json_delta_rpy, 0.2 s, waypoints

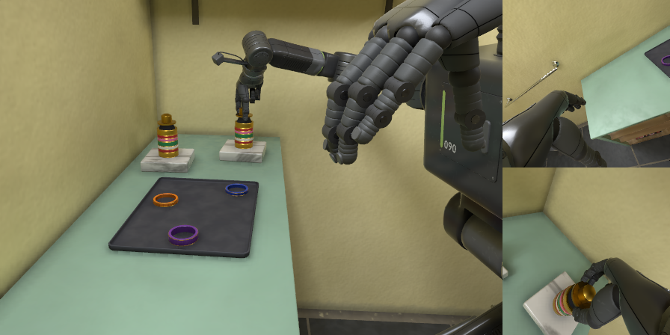R 424 -562 914, 0 -1 -100, 5 -100 1, 45, tips 16 16 124, 25 76 126, 6 77 126, -10 42 56, -22 42 51. L 396 300 1092, 0 0 -100, -100 0 0, 96, tips 15 12 123, 21 -106 124, 4 -106 125, -13 -107 122, -28 -104 102. Base. Camera 562 578 1179, -13 -92 -36, -99 13 2

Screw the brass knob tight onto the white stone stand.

{"right": {"position": {"x": -0.4, "y": 1.3, "z": 0.6}, "rotation": {"roll": 0.6, "pitch": 0.0, "yaw": 15.7}, "grip": 0.49, "thumb": {"thumb_x": -0.5, "thumb_y": -1.5, "thumb_z": 0.0}, "index": {"index_x": -0.3, "index_y": 0.5, "index_z": -0.3}, "middle": {"middle_x": 0.0, "middle_y": 0.5, "middle_z": -0.2}, "ring": {"ring_x": -0.4, "ring_y": -0.3, "ring_z": 0.1}, "little": {"little_x": 0.7, "little_y": -0.9, "little_z": 0.5}}, "left": {"position": {"x": -0.2, "y": 0.4, "z": 0.0}, "rotation": {"roll": 0.0, "pitch": -0.1, "yaw": 0.0}}}
